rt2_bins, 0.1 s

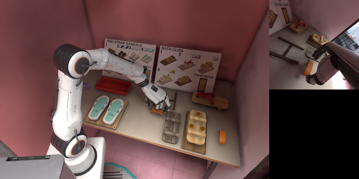R 374 -425 76, 0 0 -100, -47 -88 0, 88, tips 21 12 177, 34 121 178, 9 121 178, -14 57 94, -30 56 85. Base. Camera -343 -293 902, 73 0 -68, -3 -100 -4

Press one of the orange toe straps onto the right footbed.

0 128 128 121 128 128 128 90 128 128 128 128 128 128 128 128 128 128 128 128 128 128 128 128 128 128
